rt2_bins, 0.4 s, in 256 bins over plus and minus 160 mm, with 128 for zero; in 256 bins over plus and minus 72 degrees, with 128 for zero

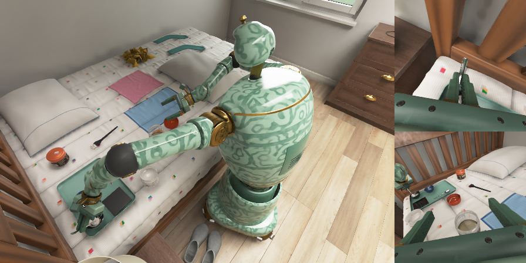R 502 213 211, 35 88 -32, 93 -37 0, 110. L 279 783 94, -26 67 -70, 93 36 0, 7. Base. Camera -158 587 923, 48 -44 -76, -65 -76 2

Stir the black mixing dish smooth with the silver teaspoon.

0 128 128 128 128 128 128 0 145 127 125 122 126 127 255 128 128 128
